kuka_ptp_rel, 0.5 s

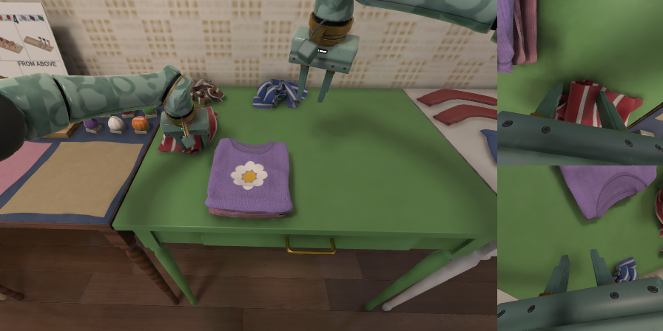R joints 124 18 -106 63 -107 101 -148, 660 -135 1003, 17 0 -99, 34 94 6, 34. L joints 106 18 -112 59 -107 71 -151, 702 155 822, 28 -1 -96, -8 100 -4, 54. Torso joints 219. Base. Head 0 46. Camera 201 0 1253, 69 0 -72, 0 -100 0

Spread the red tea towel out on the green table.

R: PTP_REL {A1 -0.01, A2 -0.09, A3 -0.01, A4 -0.16, A5 0.01, A6 0.03, A7 -0.08}
L: PTP_REL {A1 -0.59, A2 -0.13, A3 -0.14, A4 -0.10, A5 -0.36, A6 -0.68, A7 0.53}
L: GRIP(46.0)
